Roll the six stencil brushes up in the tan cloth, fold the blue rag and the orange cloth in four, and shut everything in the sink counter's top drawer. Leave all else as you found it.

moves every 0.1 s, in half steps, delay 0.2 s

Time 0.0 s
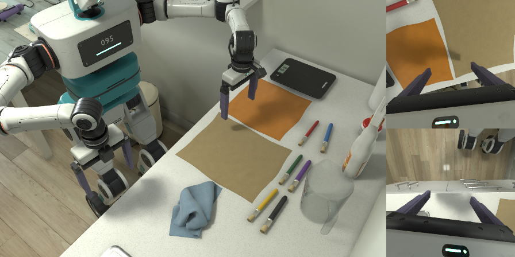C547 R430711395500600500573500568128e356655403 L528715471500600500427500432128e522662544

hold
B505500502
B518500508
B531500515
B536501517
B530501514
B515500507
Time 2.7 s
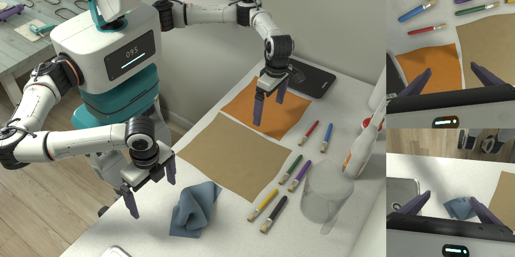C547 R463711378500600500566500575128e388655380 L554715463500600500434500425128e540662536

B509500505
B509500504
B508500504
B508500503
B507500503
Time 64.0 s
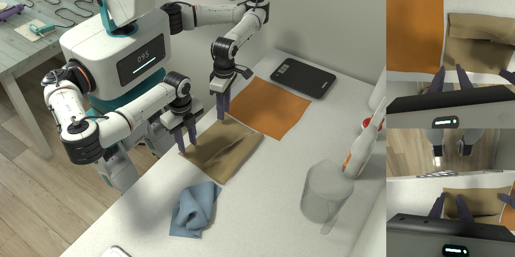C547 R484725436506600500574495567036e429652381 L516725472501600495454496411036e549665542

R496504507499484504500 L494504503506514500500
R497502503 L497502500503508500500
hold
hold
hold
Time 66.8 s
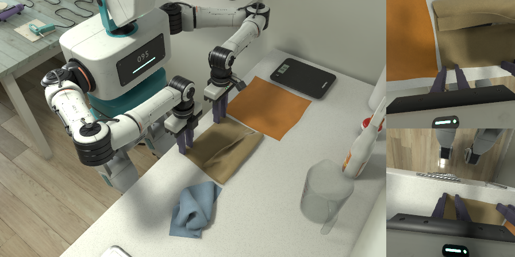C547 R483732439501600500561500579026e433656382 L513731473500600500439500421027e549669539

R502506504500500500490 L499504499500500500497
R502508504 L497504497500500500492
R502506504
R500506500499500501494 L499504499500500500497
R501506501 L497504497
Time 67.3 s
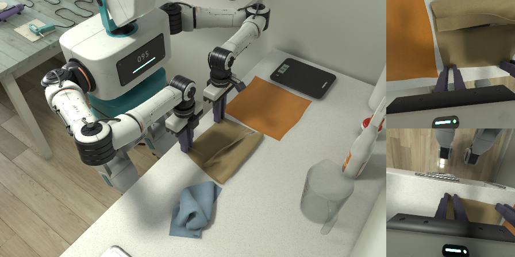C547 R484732440501600500561499579017e434656383 L512731472500600500439500421015e549669538

R503506503501500501492 L497504497500500500494
R502506504501500501492 L498504496501500501494
R500508503 L500504497503500500500
L499506499
R500506500499500501495 L500504500501500499495
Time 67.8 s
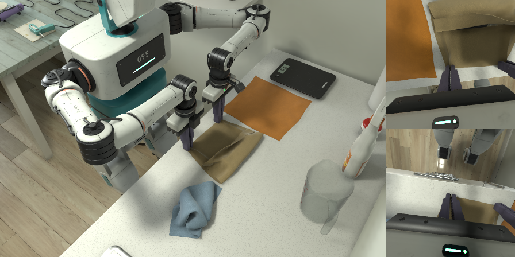C547 R484732441501600501561499579006e435656383 L511731471500600500439500421004e549669537

hold
hold
hold
R501496496501500501500 L504494498500500503500
R505484491 L508482497
R511470488501500499500 L511470494499500501500
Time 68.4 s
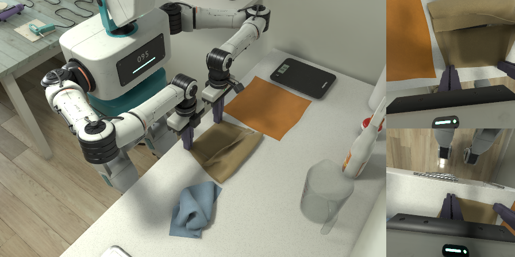C547 R485731441501600500561500579002e436656384 L511731471501600500439500421003e548669536

R514462485503500497500 L514460491496500502500
R518458484 L519458488
R521460481503500500500 L522462485499498501500
R523464481503500500500 L525464482499498501500
R523466478 L526464481499500501500
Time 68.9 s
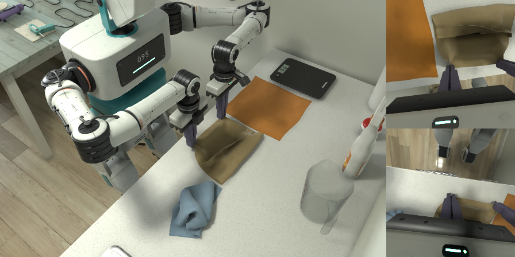C547 R488723438502600503561496579002e434653383 L514723468498600497439497421003e548665537

R526466478501500499500 L529468481499500501500
R529468478 L529470481499500501500
R529472475503500500500 L530472479499500501500
R530476473 L532474478500500503500
R533480473502500504500 L533478476503500503500
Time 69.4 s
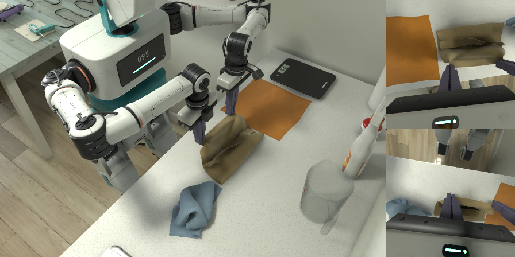C547 R495714432503600506561494579002e433651383 L521714463495600496439494421003e548662535

R533482473502500504500 L536482476503500503500
R534484472502500504500 L537484475503500503500
R536486470502500504500 L536486473503500503500
R536492470503500506500 L536492473503500503500
R534500472503500506500 L537496475504500504500
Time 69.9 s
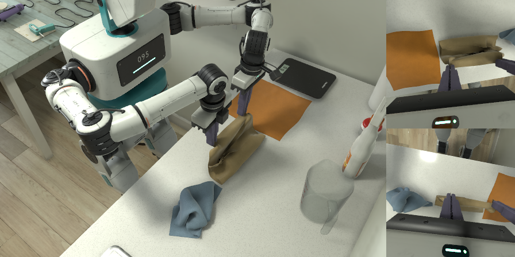C547 R505708425500600509561493579002e438650386 L530708456491600497439492421003e547660530

R534506472502500504500 L537504475504500504500e492488468
R536510470502500504500 L537510475506500503500e490486466
R536512470503500506500 L537512475504500504500e489484465
R536514470503500506500 L536512473504500504500
R529512475502500504500 L530510479503500503500
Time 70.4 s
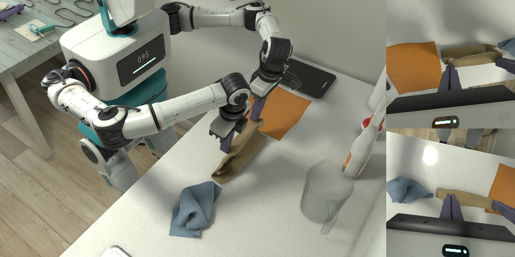C547 R514707418495599513561493579002e445652392 L540707449486599502439493421003e545658521

R519508482500500503500 L522508485
R510504493 L512504492501500499500
R503502497
hold
hold
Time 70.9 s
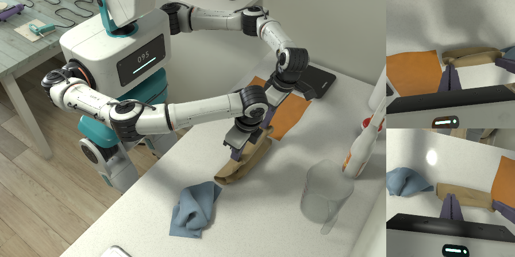C547 R521710413491598516561493579002e452654399 L546710444483598504440493421003e543657513

hold
hold
hold
hold
hold
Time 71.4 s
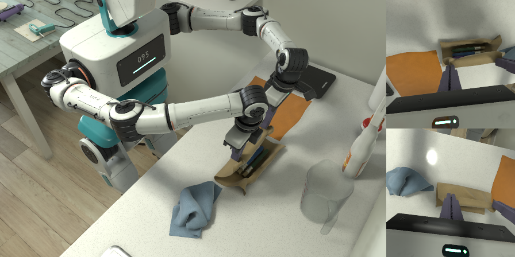C547 R521710413492598515561493579002e452654399 L546710444483598504439493421003e543657513

hold
hold
hold
hold
hold
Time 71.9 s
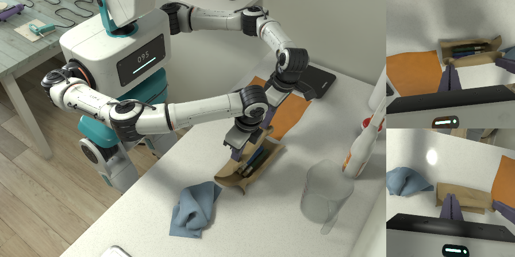C547 R521710413492598515561493579002e452654399 L546710444483598504439493421003e543657513

hold
hold
hold
hold
hold
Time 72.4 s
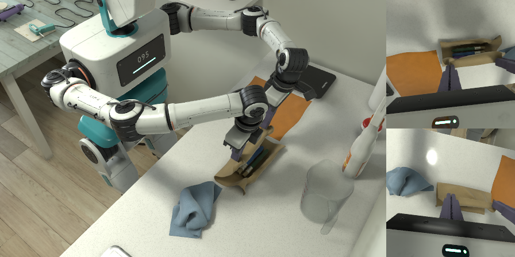C547 R521710413492598515561493579002e452654399 L546710444483598504439493421003e543657513

hold
hold
hold
hold
hold
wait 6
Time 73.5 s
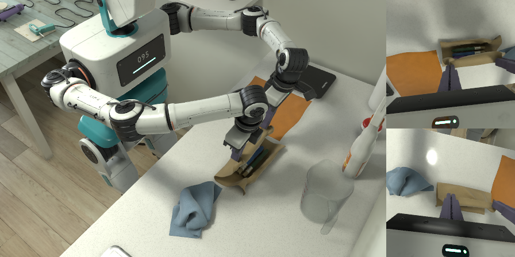C547 R521710413492598515561493579002e452654399 L546710444483598504439493421003e543657513

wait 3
R504506496 L504506498501500501500
R507512493500500503500 L508512497
R511518491 L511520494501502501500
R514522488500500503500 L514524491501502501500
R515524487 L515526490501500501500
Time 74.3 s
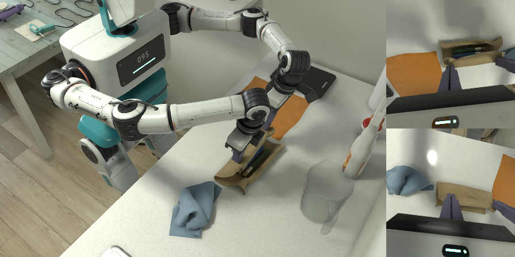C547 R522712412491598516561493579002e454655400 L547711443482598505439493421003e542658512

R514526488500500503500 L514526491501500501500
R511526491 L511528494503500500500
R507528493500500503500 L508530497503500500500
R503530494 L504532498501500501500
R501532499 L503532500501500501500
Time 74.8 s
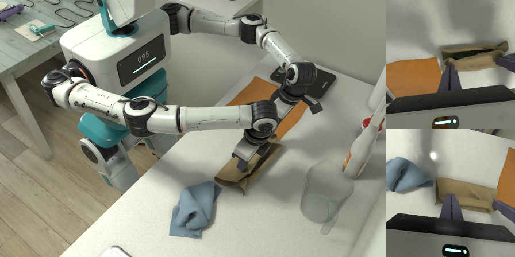C547 R526718409489598517561493579002e459659406 L551718441481598507439493421003e541661508

R499530499500500500500 L500532503
R497530500 L499530501
R497524500 L499524501
R497518500 L499518504
hold
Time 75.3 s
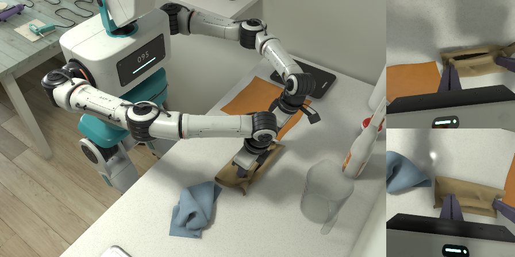C547 R526727409488598518561493579002e460663407 L551727440480598507439493421003e541665507

hold
L501506501
R499504499
hold
R497494500 L499496504
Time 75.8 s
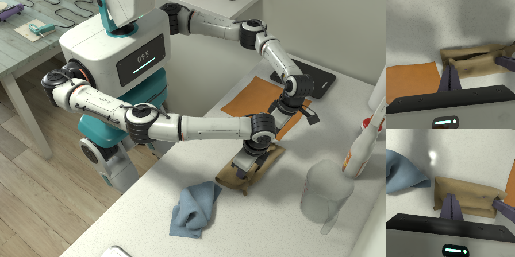C547 R526728409488598518561493579002e459664406 L550728441480598507439493421003e541666508

R494482503499500499500 L497482506501500499500
R489464506497500497500 L493464507498498496500
R485448510496502496500 L489450509497498494500
R478446515494502495500 L482446516496500493500
R472452518494500495500e462460465 L475452521495500493500
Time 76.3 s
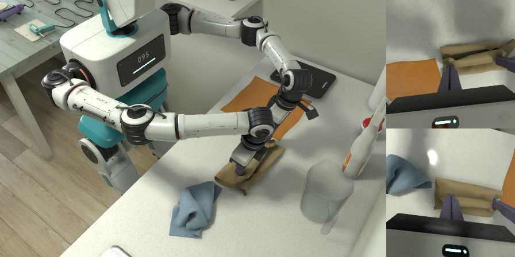C547 R524722410490598516561493579002e457662403 L549722442482598506439493421003e542664509

R467458524497500494500e463466466 L470458524494500495500
R463462528497500494500 L466462528496500496500
R459468530494502495500 L463468531497498494500
R457474531494502495500 L460476534497498494500
R456488533497500494500 L457488534497500494500
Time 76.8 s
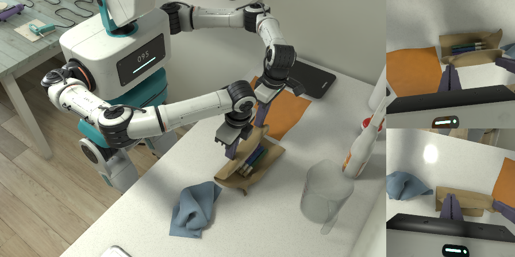C547 R516711417496599511561493579002e447653393 L541710448488599500439493421003e545658520

R455500534498500496500 L457502534498500496500
R453508533497500497500 L456510536497500497500
R452512534497500497500 L455514537497500497500
R452516537497500497500 L455518537498500496500e504502534
R452520534497500497500 L456522536500498497500e503500530
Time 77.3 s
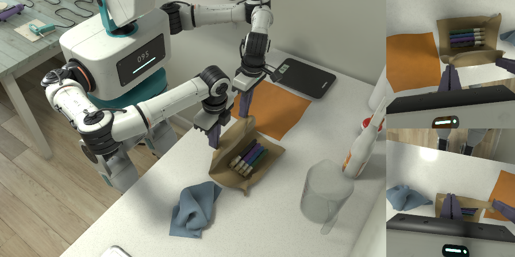C547 R504710426502600507561493579002e438650386 L530710457494600496439493421003e547658531

R454526531 L457528534499498499500
R457532531 L460532531500500500500
R457536531e490502493 L463534531
R459536530e490502493 L463536531
R461532527e496508496 L464534530
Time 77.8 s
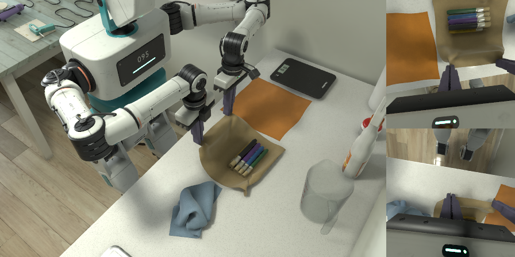C547 R492717435504600505561493579002e433652383 L518717466496600494439493421003e548659538

R467532524499502501500e500510497 L470530524
R474528517e501510499 L477526519
R479524514499500501500 L482524516503500500500
R481520512 L485522513
R482520511 L486520512
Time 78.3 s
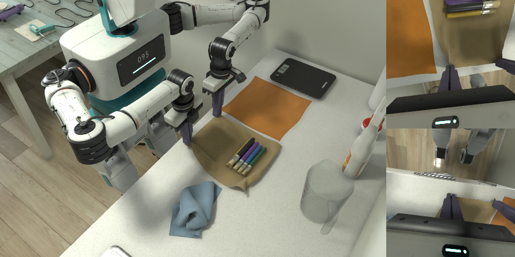C547 R484725441504600505561494579002e432653382 L510725472496600495439493421003e548663541

R486518509499500501500 L490518510501500499500
R489514506 L492514509
R492508503 L495508506
hold
hold
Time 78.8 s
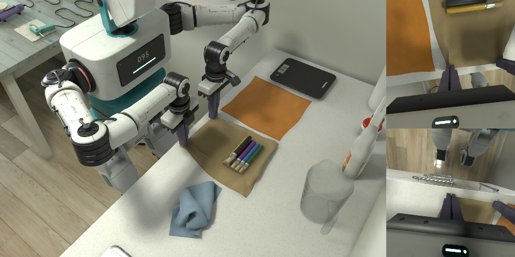C547 R481730444504600504561495579002e433655382 L507730474497600495439494421003e548665541

R497500500499500501524 L501500501501500499523
hold
hold
hold
hold
hold
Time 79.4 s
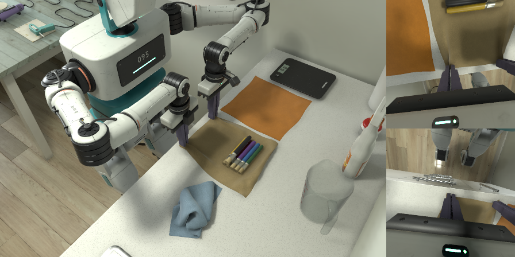C547 R481730444503600504561495579008e433655382 L507730475497600496439495421015e549665541

hold
hold
R501490499 L501490499
R503480494 L504480498
R505472488500504500500 L508472497500496500500
R506468481501508501500 L512470492501492501500
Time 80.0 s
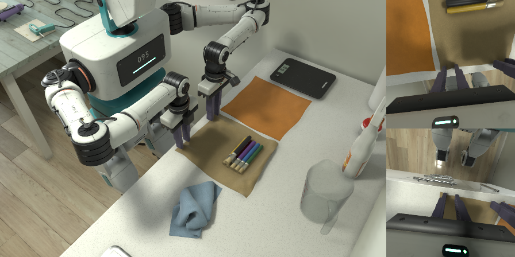C547 R481729443503600503561495579026e433655382 L507729475497600496439495421026e548665541

R507470471501514501500 L518474487501484501500
R508474461503522500500 L521482481501478499500
R508478456503526500500 L523486478501474499500
R508480453503528500500 L523488475503472500500
R510480454501530501500 L525488476503470500500
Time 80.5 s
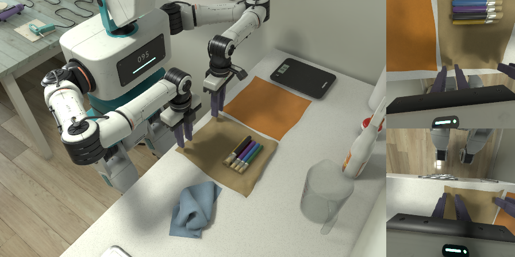C547 R483721437503600505569494572026e428652380 L511722472497600496448496414026e548661540

R510480454501530501503 L525488476501470499500e497482483
R508480453503530500500 L525490476501470499500
R508480453503530500500 L525490476501472499500
R510480452501530501500 L525488476501472499500
R510480452501530501500 L525488476501470499500
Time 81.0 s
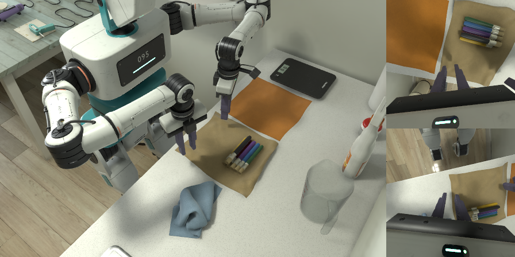C547 R485715424504600506587493549026e420651377 L518719465499600498475498403026e548658535

R510482454503528500500e481490496 L523490475501470499500
R510482454503528500500 L523490475501470499500
R512484454501530501500 L522490474501470499500
R518488457501530501500 L520494472500472500500
R524494459501530501500 L519500468500472500500
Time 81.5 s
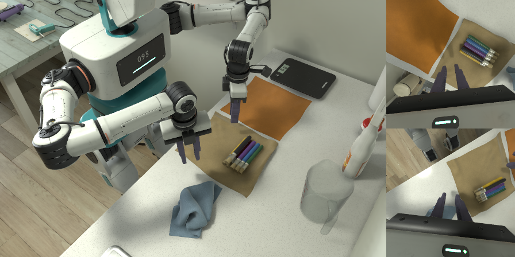C547 R488710411505600508597493523029e415649376 L524716458500600500503500400026e547656530

R528500461501530501500 L516504463499470499500
R531502461501528501500 L514506461499470499500
R534504461501528501500 L514508461500470500500
R534504463500530503500 L514508461500470500500
R534504463500530503500 L513506460499472499500
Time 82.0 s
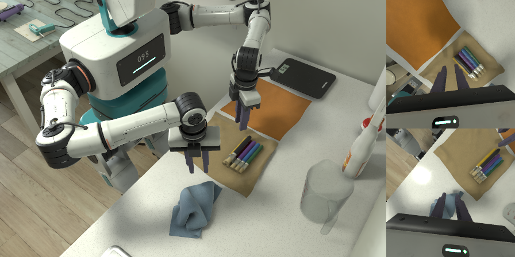C547 R494708399506599508600495494029e418649376 L529715449500600500531500405026e545656522

R533502462501530501500 L513506460499472499500
R531504461500530500500 L513506460499470499500
R533504462500530500500 L513508460499470499500
R535502462501530501500 L514508461499470499500
R534502461501528501500 L514506461500470500500
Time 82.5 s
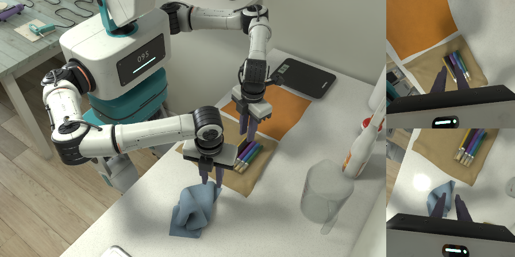C547 R504710389506599508594497465029e425650379 L533717438500600500557501418026e542656512

R531504463500528503500 L513506463500472500500
R524504471499524501500 L510506468499478499500
R519502479500516500500 L508504477499484499500
R511500488
R503500497499502499500
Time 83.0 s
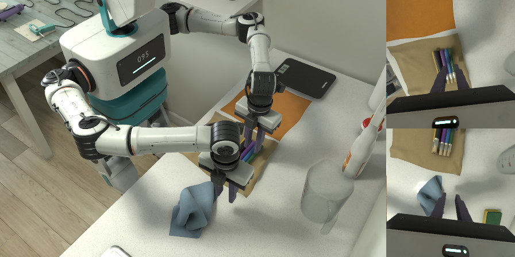C547 R512710379505600508581500442029e434651384 L536719428500600501577501436026e537657502

hold
R500498500
hold
L501500499
R504502504 L506500503
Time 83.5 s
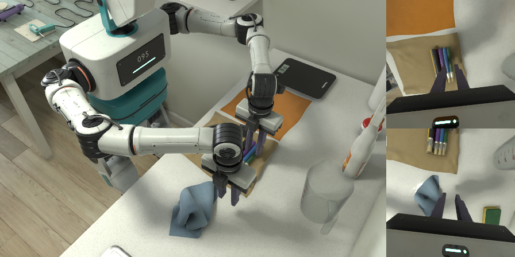C547 R513710377506600508579500439029e436652385 L537719426500600500579500439026e537657501

R509504511 L512500511499500501500
R513508518 L521502519497498503503
R521512525 L529504524496500502500
R522516529499500501500 L534504528494500503500
R522516529 L535502530496500504500
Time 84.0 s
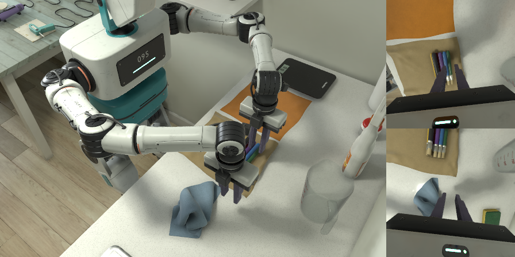C547 R516712380506600508579500439029e437652385 L540720429499600499579500439026e539657504

R522516529 L535502530496500504500
R522516529 L534504528497500503500
R521516528e520498516 L531506526497500503500
R521516528e520500516 L526510522
R521520525499500501500 L520514516499500501500
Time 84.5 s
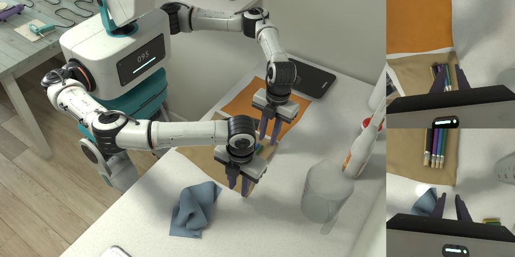C547 R522716388505600507579500439029e443654390 L550721437496600495579500439029e543659514

R518526522 L517516511
R515530519 L516518509
R513532518 L513520507
R512528517 L512518505
R510522512 L509512505
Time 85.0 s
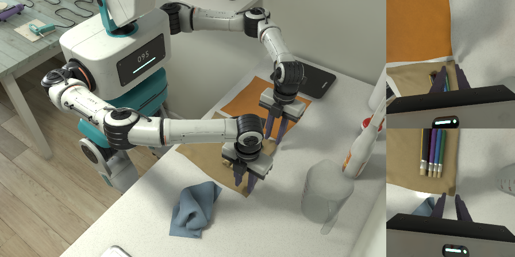C547 R527723395504600506579501439029e449656394 L555725441495600494579500439029e545662519

R506514508 L506506503
hold
hold
hold
R499504501 L497504500
R499508504 L496508499
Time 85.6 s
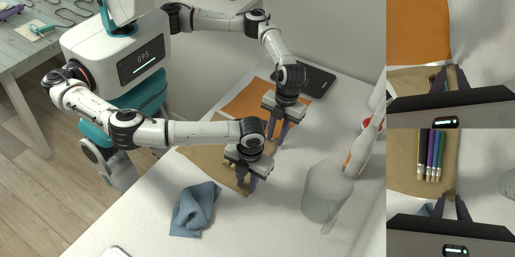C547 R529727397504600506579500439029e451659396 L557727442495600494579500439029e546663520

R497512506 L496512499
R497514509 L496512499
R497514509 L497512500
R497510506 L499510499
R499506501
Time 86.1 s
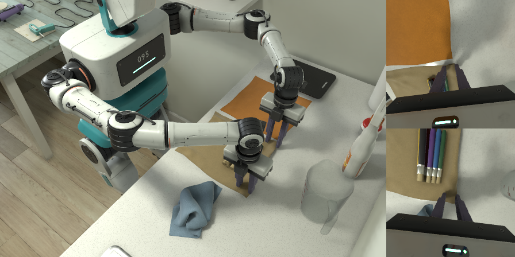C547 R528730398505600506579500439029e450660395 L556730442495600494579500439029e546664520

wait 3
R500500500
R500504500 L500502500
R500506500
R500508500 L500504500
R500510500
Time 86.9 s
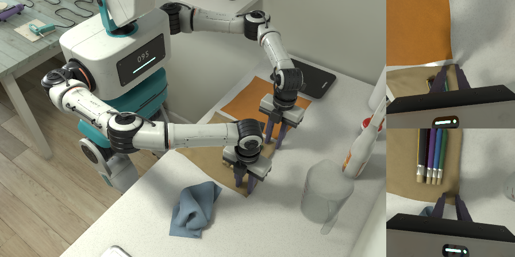C547 R528731399505600506579500439029e450660394 L556731441495600494579500439029e546665519

L500504500
R499508501500500500493 L500504500500500500495
L499504501
R497508503 L496504502500500500490
R496508504500500500490
R497508503500500500490 L499504501500500500497
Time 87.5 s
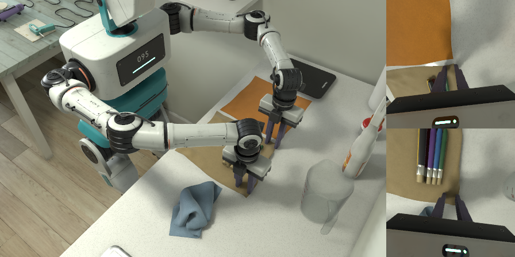C547 R528731399505600506579500439027e450660394 L555731442495600494579500439019e546665520

R499510501501500501496 L497506503
R497510503501500501493 L497506503499500501496
R496508502500500500493 L497506503
R494508503500500500493 L497506503501500501494
R493510505500500500492 L495506506501500501494
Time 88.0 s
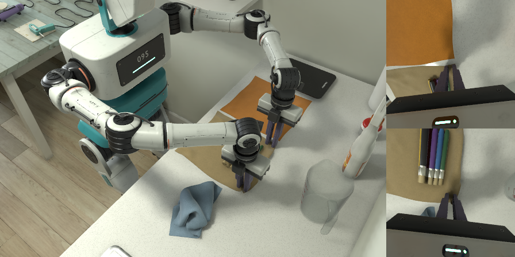C547 R527731400505600506579500439013e449660394 L555731442495600493579499439012e546665521

R493510505501500501492 L494506503
R496510502501500501495 L497506503500500500495
hold
L500506500
R500510500
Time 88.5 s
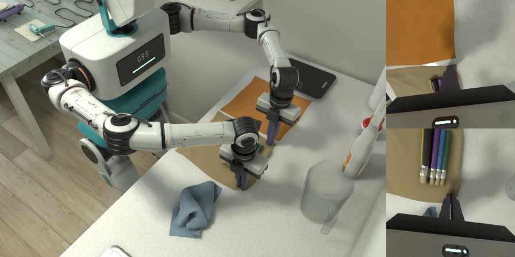C547 R526731401505600506579499439004e448660393 L554731443495600493579499439000e546665522

hold
L500506500501500501500
hold
hold
hold
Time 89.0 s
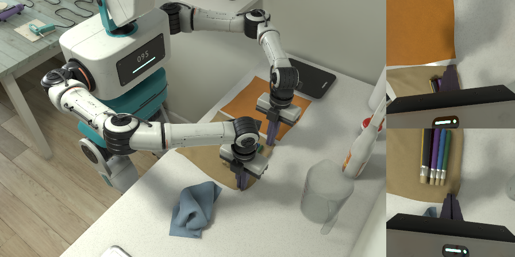C547 R526731401505600506579500439002e448660393 L554731443495600493579500439000e546665522

hold
L499498501
L497490500501498501520
L499484499
L499484499500500500534
L499490499
L500496500
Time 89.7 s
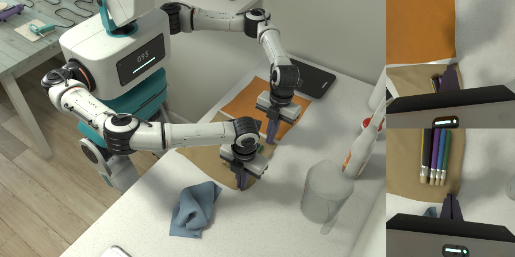C547 R526731401505600506579500439002e448660393 L553729443495600494580500439000e546664522

hold
L500500500
hold
hold
hold
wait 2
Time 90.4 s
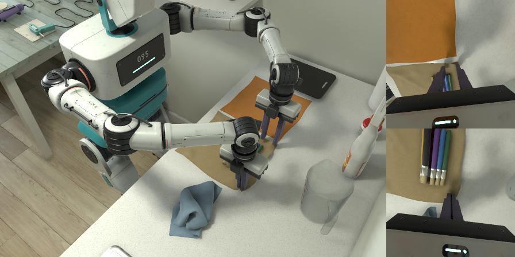C547 R526731401505600506579500439002e448660393 L553727443495600493579500439034e546663522

hold
L501502499
hold
L501502499
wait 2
L499506499
L499508499501500499500
L499512499504500498500
L499514499506500497500
L499512499504500496500
L499510499503500497500
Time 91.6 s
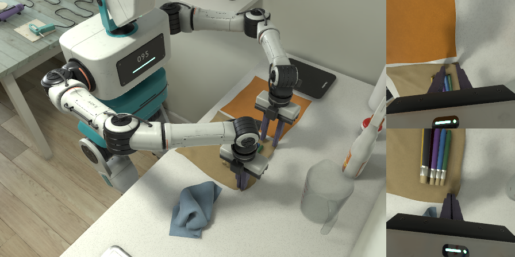C547 R526731401505600506579500439002e448660393 L553729443495600495579500439034e546664521

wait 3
L501502499
L501504499
hold
L501504499
L501506499
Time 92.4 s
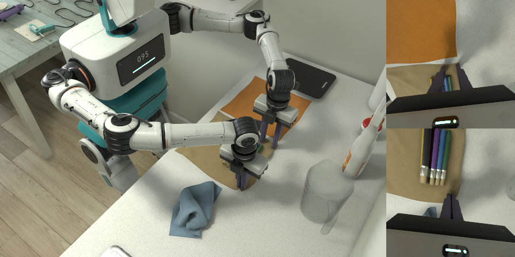C547 R526731401505600506579500439002e448660393 L552731443498600497579500439034e545664519

hold
L500506500501500501495
L499506501
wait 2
L499506501500500500497
hold
L499506501501500501496
